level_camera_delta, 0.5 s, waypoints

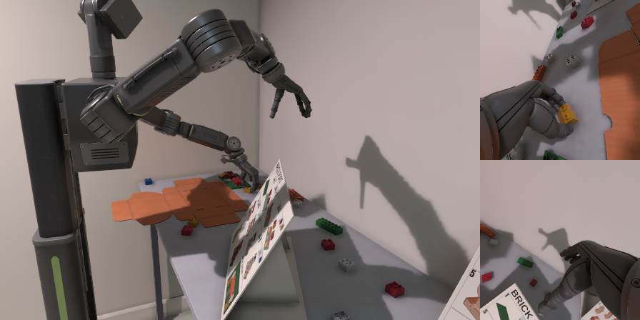R 140 161 1057, 0 100 0, 97 0 26, 81, tips 13 -10 103, 18 89 104, 3 90 105, -11 90 102, -24 88 86. L 38 552 1502, 0 100 0, -85 0 52, 29, tips 12 -15 105, 20 -57 105, 6 -57 106, -8 -34 55, -18 -32 50. Base. Camera 570, 0 27 96, 100 0 0

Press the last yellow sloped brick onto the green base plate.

R500500500500500500500 L498475502500489500483t502482496i499507498m499507496r500500497l501500496 B500500500
